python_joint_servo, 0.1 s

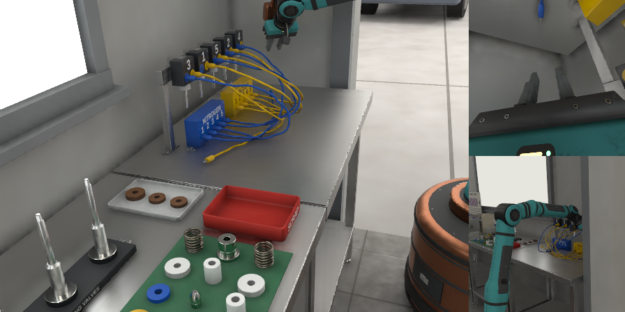R joints -17 10 91 -38 60 71, 837 107 985, 49 -41 -77, 64 76 1, 31. Camera 90 1572 1349, 49 -76 -44, -85 -52 -6
arm.servo_j([-0.290, 0.170, 1.590, -0.659, 1.053, 1.233])
arm.gripper.move(0.031)

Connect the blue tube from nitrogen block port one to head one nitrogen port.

arm.servo_j([-0.301, 0.199, 1.679, -0.717, 1.000, 1.360])
